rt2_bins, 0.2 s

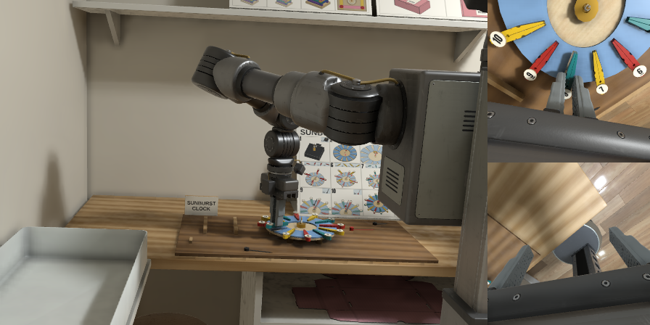R 403 -284 258, 0 0 -100, -50 -87 0, 110. L 470 336 61, 0 1 -100, -87 -49 0, 12. Camera -963 526 488, 98 -6 -19, -6 -100 5

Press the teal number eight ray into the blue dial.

0 128 128 128 128 128 128 0 128 128 128 128 128 128 238
